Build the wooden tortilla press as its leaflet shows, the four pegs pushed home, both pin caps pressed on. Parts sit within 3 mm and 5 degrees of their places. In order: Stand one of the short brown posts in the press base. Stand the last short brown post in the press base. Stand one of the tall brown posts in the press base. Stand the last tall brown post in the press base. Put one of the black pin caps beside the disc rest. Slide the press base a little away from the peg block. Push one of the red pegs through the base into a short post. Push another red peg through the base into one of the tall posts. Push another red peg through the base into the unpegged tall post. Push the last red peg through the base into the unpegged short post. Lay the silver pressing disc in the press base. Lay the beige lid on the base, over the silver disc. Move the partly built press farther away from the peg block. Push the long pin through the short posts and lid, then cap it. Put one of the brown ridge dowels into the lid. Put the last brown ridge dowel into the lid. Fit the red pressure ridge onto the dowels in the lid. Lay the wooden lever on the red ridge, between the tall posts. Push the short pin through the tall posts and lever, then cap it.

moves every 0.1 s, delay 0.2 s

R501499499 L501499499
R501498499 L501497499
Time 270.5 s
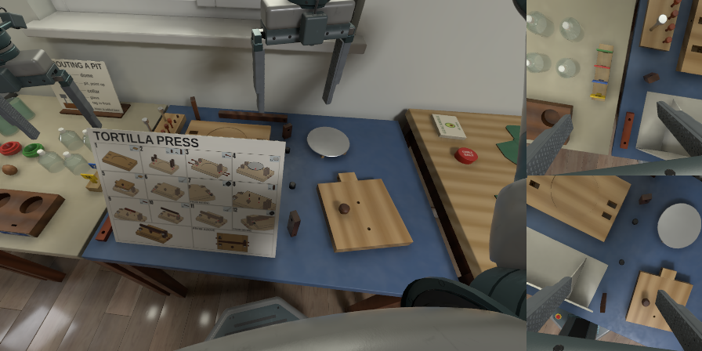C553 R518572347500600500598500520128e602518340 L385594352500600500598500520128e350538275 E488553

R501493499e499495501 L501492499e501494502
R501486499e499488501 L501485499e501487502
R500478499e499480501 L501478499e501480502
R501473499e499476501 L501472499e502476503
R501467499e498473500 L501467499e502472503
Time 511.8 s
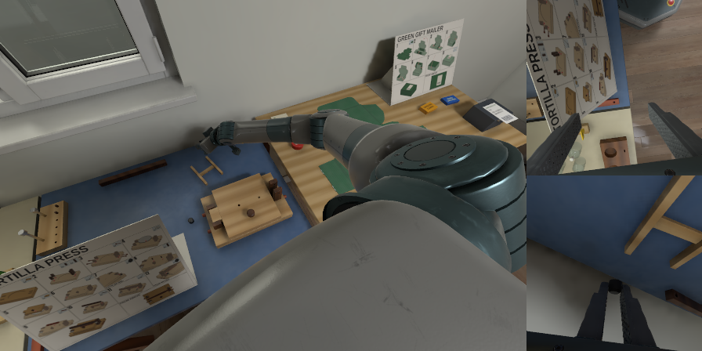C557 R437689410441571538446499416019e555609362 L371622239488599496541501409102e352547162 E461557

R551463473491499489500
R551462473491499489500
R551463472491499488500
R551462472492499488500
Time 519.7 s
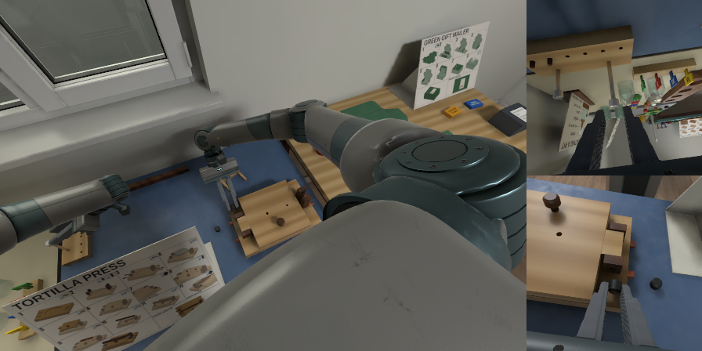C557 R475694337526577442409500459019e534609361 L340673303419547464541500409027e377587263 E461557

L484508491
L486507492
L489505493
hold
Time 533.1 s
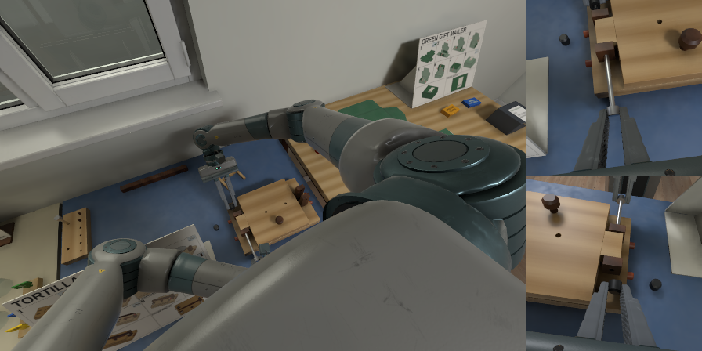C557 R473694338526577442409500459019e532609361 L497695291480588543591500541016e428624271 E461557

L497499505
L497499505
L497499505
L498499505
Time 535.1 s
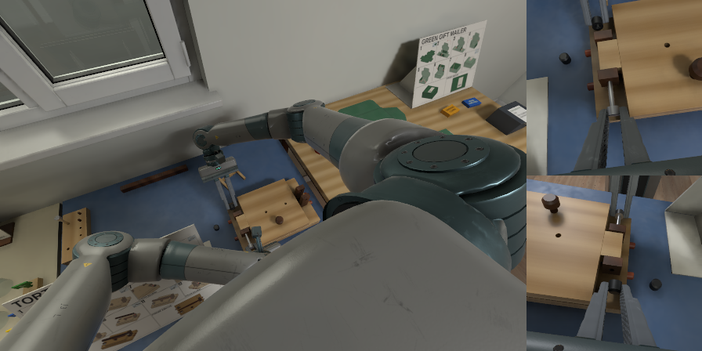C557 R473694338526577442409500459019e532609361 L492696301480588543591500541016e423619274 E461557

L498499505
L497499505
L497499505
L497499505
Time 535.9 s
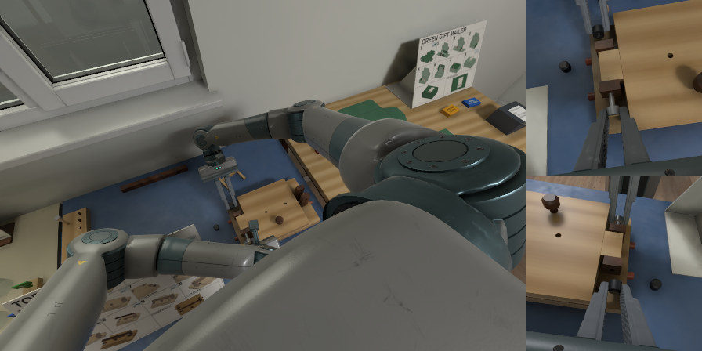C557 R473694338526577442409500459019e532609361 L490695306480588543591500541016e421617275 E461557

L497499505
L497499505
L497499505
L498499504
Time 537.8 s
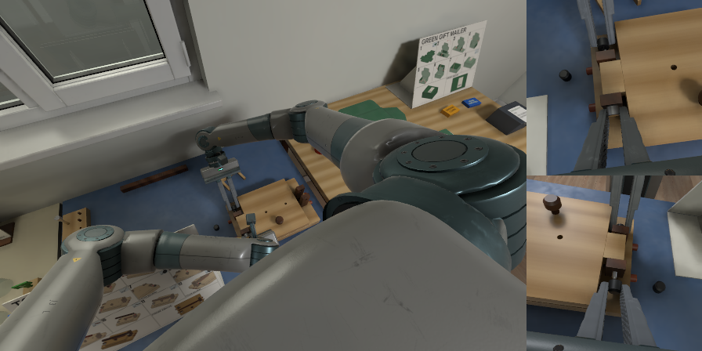C557 R475695338526577442409500459019e535609361 L489696310480588543591500541016e420616275 E461557

R502499495
R502499494
R503499494
R502499494
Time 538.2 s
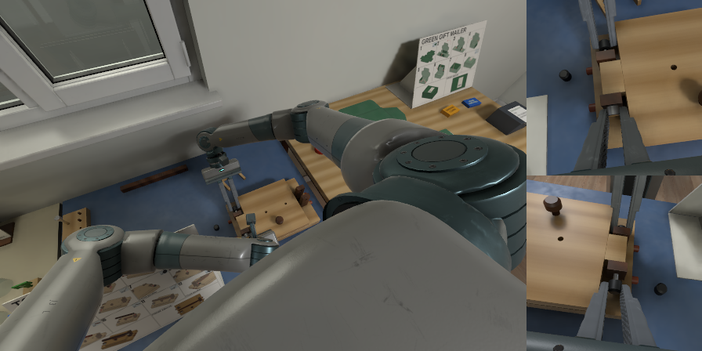C557 R476695337526577442409500459019e536609361 L489696310480588543591500541016e420616275 E461557

R502499494
hold
R501499496
hold
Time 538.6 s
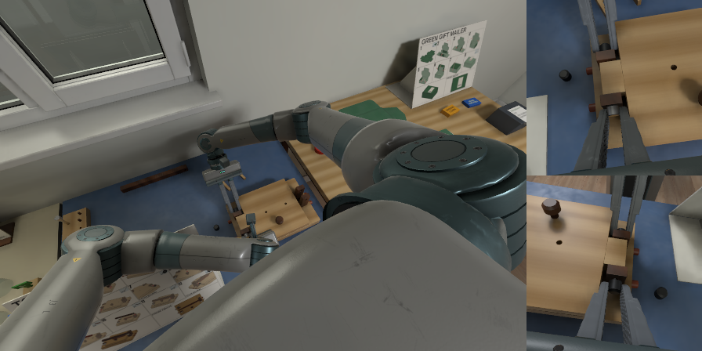C557 R477695335526577442409500459019e536610361 L489696310480588543591500541016e420616275 E461557

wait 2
L500499500
R501499497
L499499501
R502499496 L499499502
R502499495
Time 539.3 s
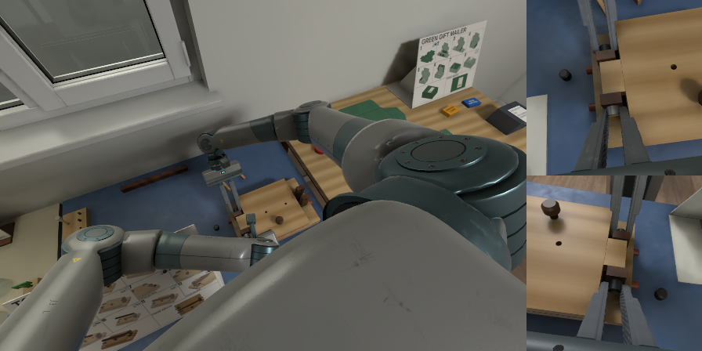C557 R477695335526577442409500459019e537610361 L489696309480588543591500541016e420616275 E461557

R502499494 L498499503
R502499493 L498499504
R502499492
hold
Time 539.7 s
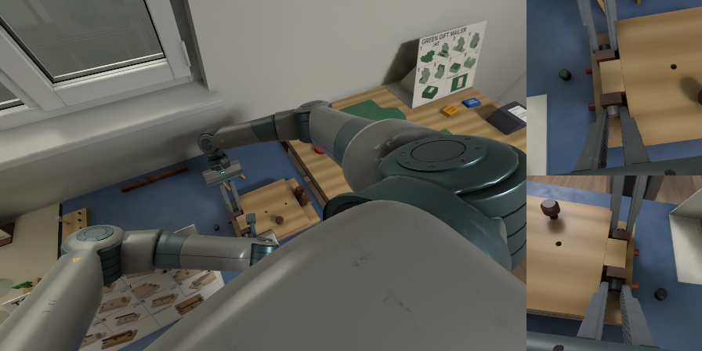C557 R477695335526578443409500459019e537609361 L489696309481588542591500541016e420616275 E461557

R502500493
R502500494 L498499503
R501500496 L499499502
R500500498 L499499500
R499500499 L500499498
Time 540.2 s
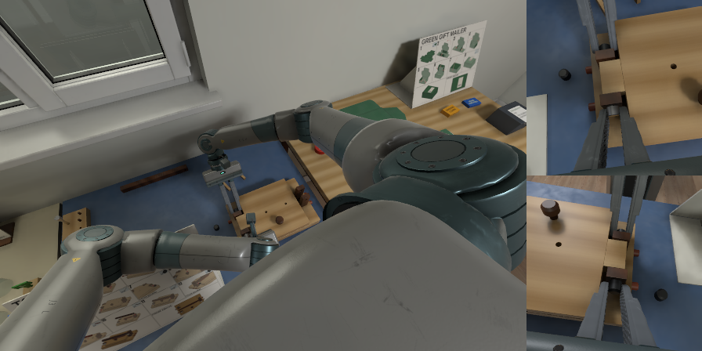C557 R477695335526578443409500459019e537609361 L489696309481589542591500541016e420616275 E461557

R499500501 L501499497
hold
R498499501
L502499496
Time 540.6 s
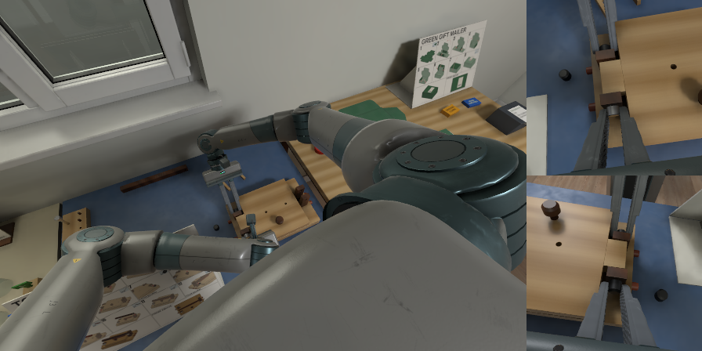C557 R477695335527577441409500459019e536610361 L489696309480588544591500541016e420617275 E461557

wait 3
R499499500 L501499497500500500500
R499499499500500500510 L501499498500500500510
R499499499500500500504 L501499499500500500504
hold
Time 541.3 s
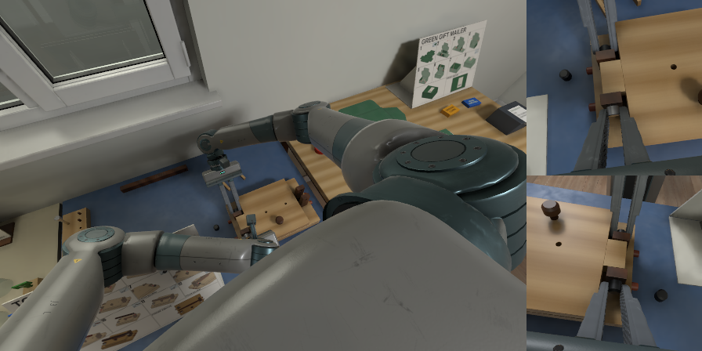C557 R477695335527577441409500458023e536610361 L489696309480588544591500541026e420617275 E461557

hold
hold
hold
hold
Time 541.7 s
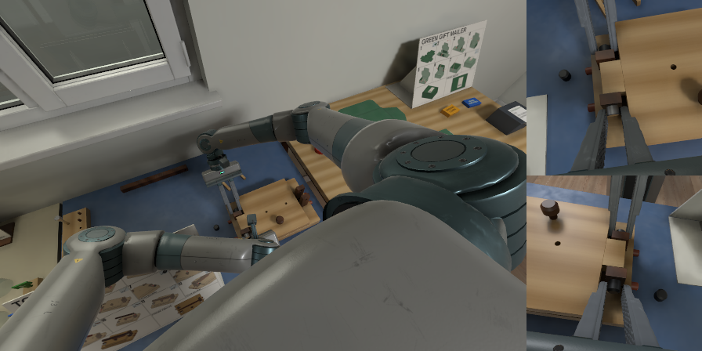C557 R477695334527576441409500458023e536610361 L489695309480588544591500541020e421617275 E461557

hold
hold
hold
hold
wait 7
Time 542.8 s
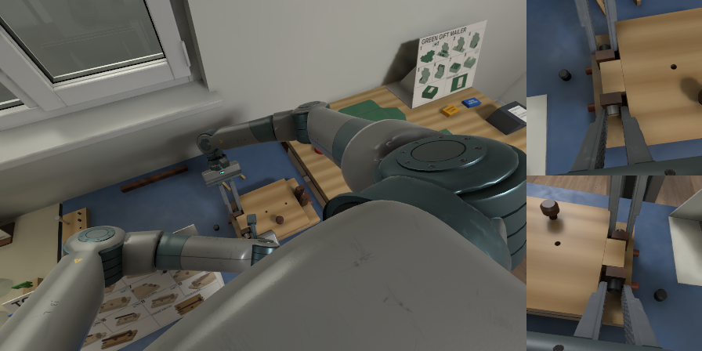C557 R477695334527576441409500458023e536610361 L489696309480588544591500541020e421617275 E461557

hold
hold
hold
hold
hold
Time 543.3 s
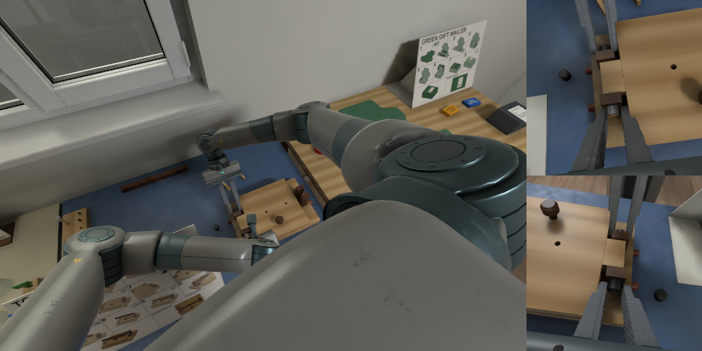C557 R477695334527576441409500458023e536610361 L489696309480588544591500541020e421617275 E461557

hold
hold
hold
R500494500 L500494497e499495504
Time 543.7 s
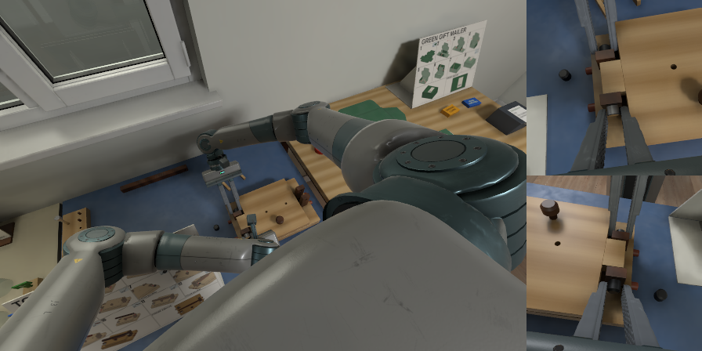C557 R477695334527576441409500458023e536610361 L489696309480588544591500541020e421617275 E461557

R499487503 L500487496
R500476507 L499478497
R502467510 L496471500498499500500
R510459513501500500500 L489470509496498500500e487480510
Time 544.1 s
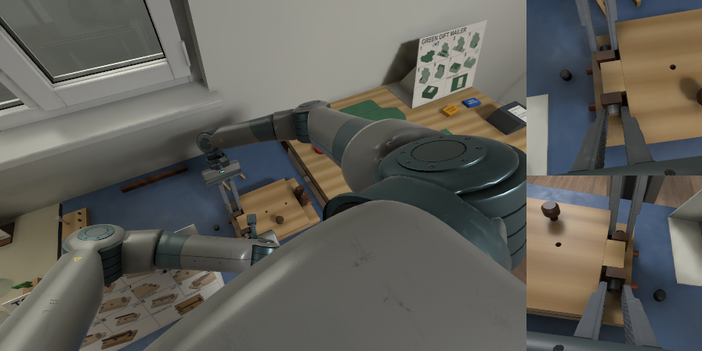C557 R477693335527577441409500458023e537608362 L489693309480588544591500541020e420615276 E461557

R519453515502500500500 L479472520494497500500e481475510
R529451517503500500500 L468477531492495500500e475471509
R535450516503500500500 L460480537491494500500e472471506
R537449516504500501500 L453483537491493500500e471471504
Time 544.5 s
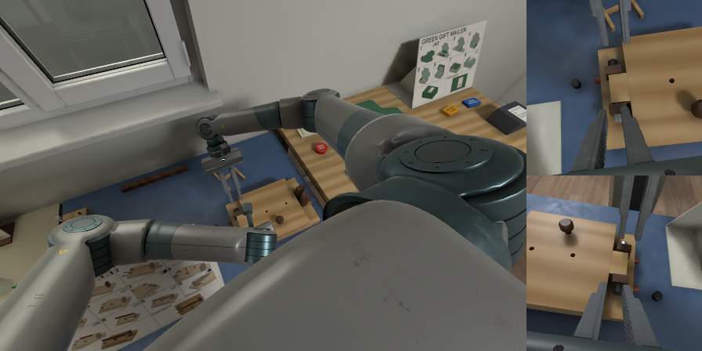C557 R481678340526578443409500459023e546599367 L484683313479590538590502543020e414607280 E461557

R538449516504500502500 L450484535492493500500e471473501
R538449515504500502500 L446485531494493500500e470476497
R539449514504500502500 L443486527495493501497e471478495
R539449514505500502500 L439489522496492501500e470480492
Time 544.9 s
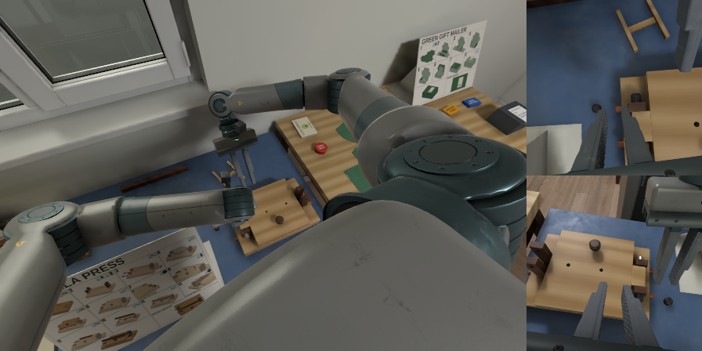C557 R494661347524582447409500459023e563588371 L468677326476594526586508550020e404597280 E461557

R539449514506500502500 L437491518497492502500e470482489
R539449513506500502500 L436493513499492502500e470485486
R539450511506499502500 L435495509500493502500e469487483
R537451510505499502500 L434497504501493502500e468490479
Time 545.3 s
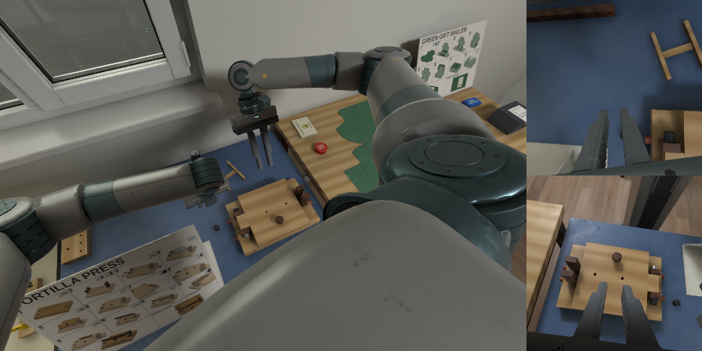C557 R508643352521586453409500459023e579575370 L446674335473594519581512558017e393591276 E461557

R534454509505500502500 L434499501502493502500e469491477
R527463507504500502500 L433502498503494502500e469493474
R520474504503500501500 L433504495503494502500e470495472
R511486502 L434506492504494502500e471498469
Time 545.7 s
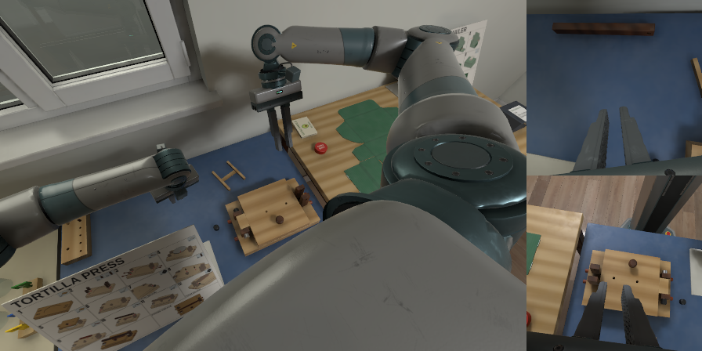C557 R521626357518590460409500459023e593565367 L423673337469594517575513565017e381587268 E461557

L435507490505494502500e472497468
L435509489506495502500
L435510488506495503500
L435511487506496503500
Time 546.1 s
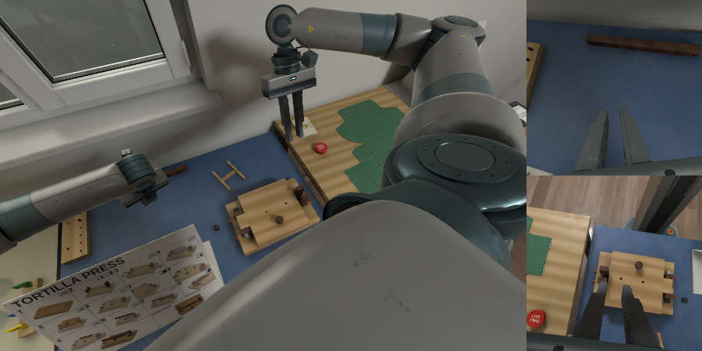C557 R525621358518591462409500459023e596563366 L399676335466592519570511570017e371586257 E461557

L436511486506496503500e480502465
L436512486506496502500e482501467
L436512487507496503500e485501469
L436513487507496503500e487503470
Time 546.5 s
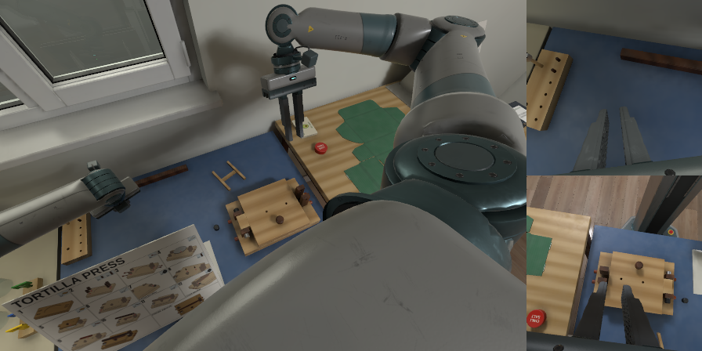C557 R525621358518591462409500459023e596563366 L376680331462589524566508575017e363587244 E461557

L437512487508496503500e489505472
R500499498 L439511488508496503500e492506475
L443510490507497504500e495506479
L454507492506497503500e497505486
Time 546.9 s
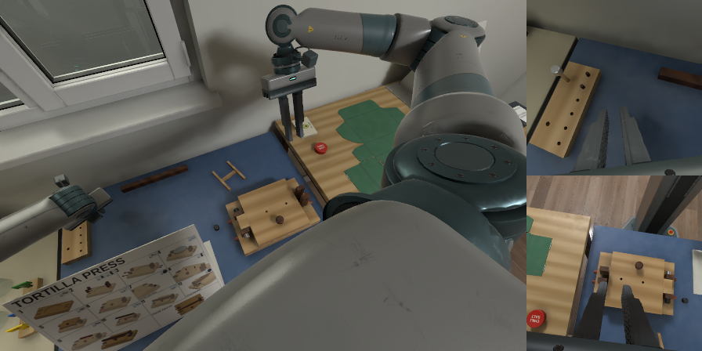C557 R525621358518591461409500459023e596563366 L353685327458586529562504579017e359588233 E461557

L468505495504498502500
L483502497503499501500
hold
hold
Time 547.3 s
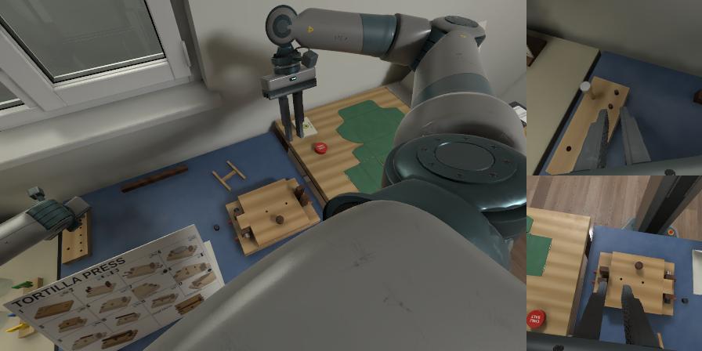C557 R525621358518591462409500459023e596563366 L338688325454582533559500581017e358589229 E461557

L500499499
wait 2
L499501500
L497504502
L495509504500500501500
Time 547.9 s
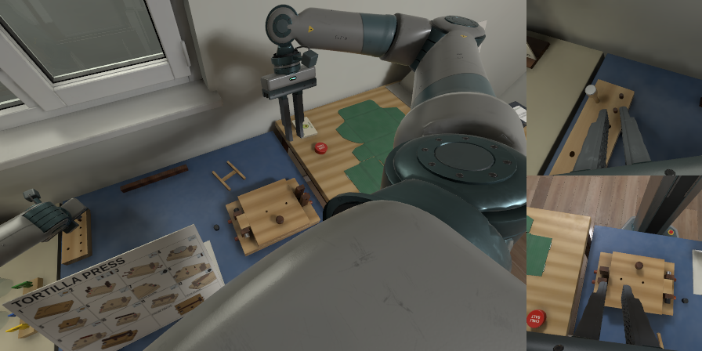C557 R525621358518591462409500459023e596563366 L337688325454582534559500581017e358589229 E461557

L492512505
L491515506
L490515506500499500500
L493514505
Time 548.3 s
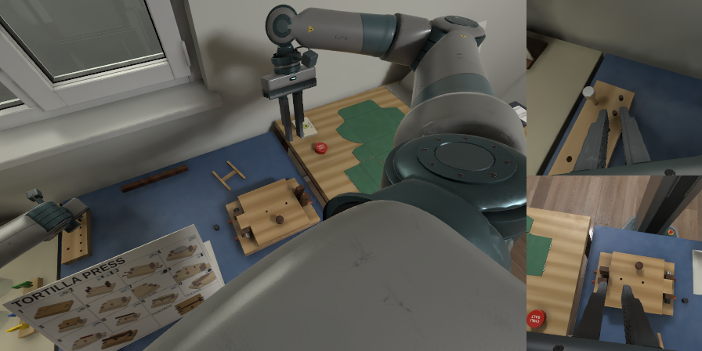C557 R525621358518591462409500459023e596563366 L335692326453582534559501581017e360592231 E461557

L494509503
L497505501
hold
hold
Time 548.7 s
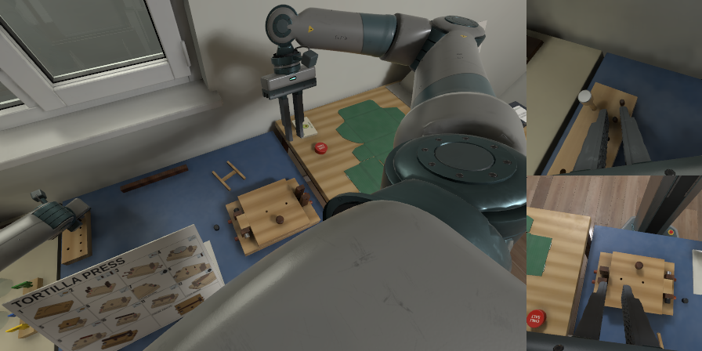C557 R525621358518591462409500459023e596563366 L332696328453582533558501581017e362595234 E461557

hold
L500499499500500500482
hold
hold
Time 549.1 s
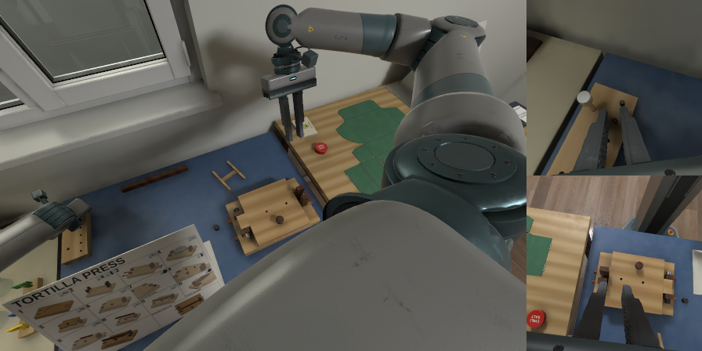C557 R525621358518591462409500459023e596563366 L332697329453582533558500581012e362595234 E461557

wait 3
L500496498
L501492499
L502485500500501500500
L506480503500502500500e495487502
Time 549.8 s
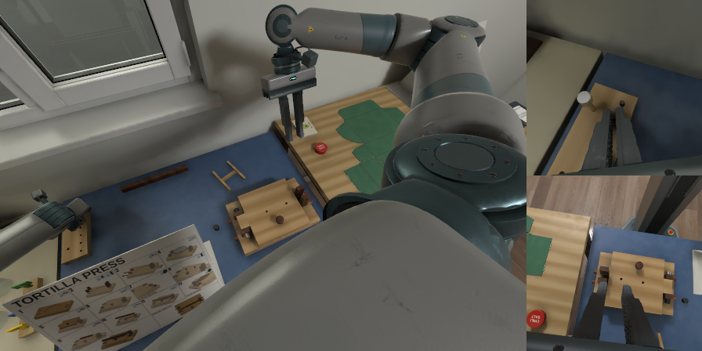C557 R525621358518591462409500459023e596563366 L332696328453582533558501581006e362594234 E461557

L515476510500504499500e495483506
L527475517499507499500
L540477524498510498500
L550480528497512498500
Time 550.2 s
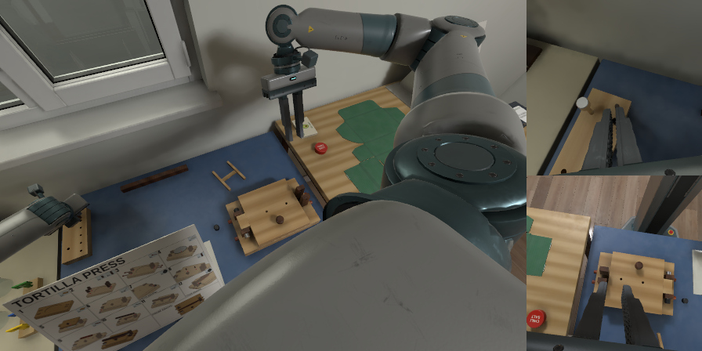C557 R525621358518591462409501459023e596563366 L337688332455582535562500578006e360589235 E461557

L556483530497513498500e509492527
L559486527497513498500e511494529
L562488525497513498500e512494528
L562490523498512498500e514497527
